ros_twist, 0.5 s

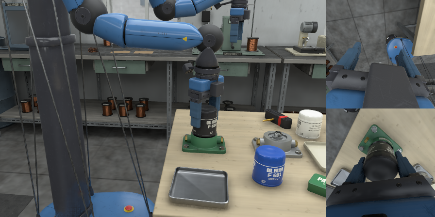R 499 -76 85, 0 0 -100, 38 93 0, 69. L 464 457 254, 0 0 -100, 0 -100 0, 94. Base. Camera 717 -828 398, -40 85 -34, 91 42 0

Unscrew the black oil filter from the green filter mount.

right_twist: {linear: {x: 0.001, y: 0.000, z: 0.003}, angular: {x: 0.00, y: 0.00, z: 2.10}}
right_gripper: {position: 0.048}
left_twist: {linear: {x: 0.000, y: 0.000, z: 0.000}, angular: {x: 0.00, y: 0.00, z: 0.00}}
left_gripper: {position: 0.094}
cmd_vel: {linear: {x: 0.000, y: 0.000}, angular: {z: 0.000}}
